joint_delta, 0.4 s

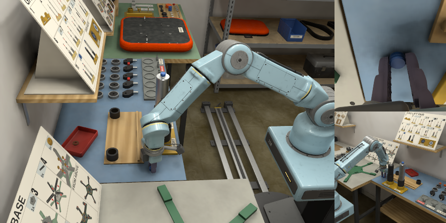R joints 4 58 20 80 -38 54 -6, 665 78 15, 0 0 -100, 26 -96 0, 19. Torso joints 470. Camera 740 858 848, -11 -80 -59, -99 10 6

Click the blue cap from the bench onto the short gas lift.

R505466506501504538477481
